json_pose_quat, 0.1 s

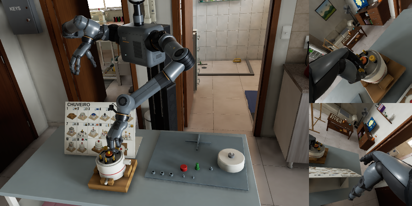R 504 25 1291, 0 0 -100, 100 0 0, 96, tips 17 -13 122, 29 106 123, 6 107 125, -18 107 121. L 631 361 999, 0 1 -100, -97 -26 0, 9, tips 17 -34 123, 25 -59 124, 6 -61 125, -13 -41 58. Camera 1138 1142 1717, -63 -61 -48, -66 74 -8
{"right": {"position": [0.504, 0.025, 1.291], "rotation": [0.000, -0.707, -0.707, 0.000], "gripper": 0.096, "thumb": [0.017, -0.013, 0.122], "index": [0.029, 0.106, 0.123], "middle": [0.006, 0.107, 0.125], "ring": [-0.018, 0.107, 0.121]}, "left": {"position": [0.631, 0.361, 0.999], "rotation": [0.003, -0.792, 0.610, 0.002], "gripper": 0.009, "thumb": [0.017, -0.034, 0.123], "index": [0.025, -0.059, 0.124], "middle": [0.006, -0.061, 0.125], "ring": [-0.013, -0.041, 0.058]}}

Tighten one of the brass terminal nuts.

{"right": {"position": [0.505, 0.024, 1.291]}, "left": {"position": [0.632, 0.362, 1.000], "rotation": [0.000, -0.680, 0.733, -0.004], "gripper": 0.000, "thumb": [0.018, -0.048, 0.119], "index": [0.024, -0.053, 0.122], "middle": [0.006, -0.053, 0.121]}}
